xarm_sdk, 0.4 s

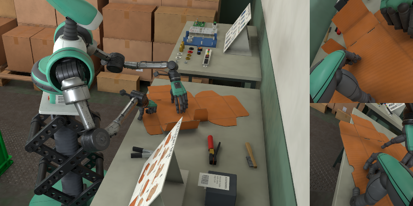R 385 10 0, -1 12 -99, 62 78 9, 33, tips 20 13 108, 16 78 108, 6 44 74, -10 40 66, -21 39 60. L 561 66 14, 3 -3 -100, -10 99 -3, 96, tips 14 12 123, 21 -106 124, 3 -106 125, -13 -107 122, -28 -104 102. Base. Camera 158 -1586 993, 15 86 -49, 99 -16 2
right.set_servo_cartesian([384.6, 9.8, 0.2, 175.0, -4.9, 141.7])
right.set_gripper_position(294)
right.move_thumb(20.0, 12.7, 107.7)
right.move_index(16.0, 78.0, 107.7)
right.move_middle(6.2, 43.8, 74.4)
right.move_ring(-10.0, 40.0, 66.4)
right.move_little(-21.2, 39.0, 60.0)
left.set_servo_cartesian([560.8, 65.9, 14.4, -178.3, 1.5, -174.0])
left.set_gripper_position(850)
left.move_thumb(14.3, 12.1, 122.6)
left.move_index(21.1, -105.7, 124.2)
left.move_middle(3.3, -106.3, 124.7)
left.move_ring(-12.6, -106.9, 121.6)
left.move_little(-28.2, -104.4, 102.2)
base.move(0.0, 0.0, 0.0)

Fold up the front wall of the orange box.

right.set_servo_cartesian([399.0, 10.2, 8.8, 174.7, -4.8, 141.9])
right.set_gripper_position(161)
right.move_thumb(8.2, 21.5, 104.5)
right.move_index(15.7, 78.8, 107.9)
right.move_middle(6.1, 43.8, 74.7)
right.move_ring(-10.0, 40.2, 66.4)
right.move_little(-21.6, 38.9, 59.7)
left.set_servo_cartesian([557.3, 68.6, -9.1, -178.5, -0.1, -174.5])
left.set_gripper_position(789)
left.move_thumb(19.2, 6.1, 124.6)
left.move_middle(7.3, -100.3, 127.7)
base.move(0.1, 0.0, 0.0)
